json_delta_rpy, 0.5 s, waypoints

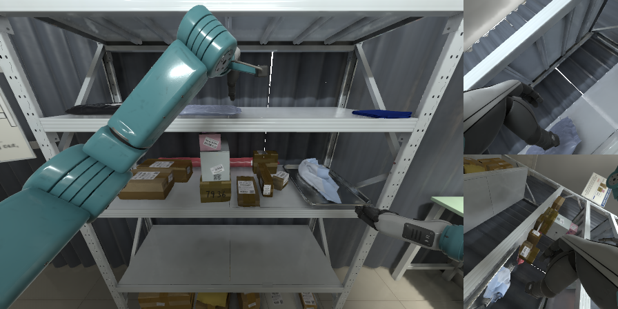R 486 -398 112, 93 -25 -26, 26 97 0, 32, tips 15 14 125, 15 79 125, 7 43 74. L 631 -5 447, 77 -10 -64, -63 8 -77, 70, tips 15 -4 125, 21 -89 125, 4 -89 126. Base. Head 0 22. Camera 139 0 422, 93 0 -37, 0 -100 0

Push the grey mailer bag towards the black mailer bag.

{"right": {"position": {"x": -0.3, "y": 0.0, "z": 0.1}, "rotation": {"roll": 0.0, "pitch": 0.0, "yaw": 0.1}, "thumb": {"thumb_x": 0.1, "thumb_y": 0.0, "thumb_z": 0.0}, "index": {"index_x": 0.0, "index_y": 0.2, "index_z": 0.0}, "middle": {"middle_x": 0.0, "middle_y": 0.0, "middle_z": 0.1}}, "left": {"position": {"x": 2.2, "y": -67.1, "z": 3.2}, "rotation": {"roll": 0.1, "pitch": 0.7, "yaw": -0.6}, "thumb": {"thumb_x": -0.3, "thumb_y": -0.5, "thumb_z": -0.8}, "index": {"index_x": 0.0, "index_y": 0.6, "index_z": 0.2}, "middle": {"middle_x": 0.1, "middle_y": 0.3, "middle_z": -0.2}}}
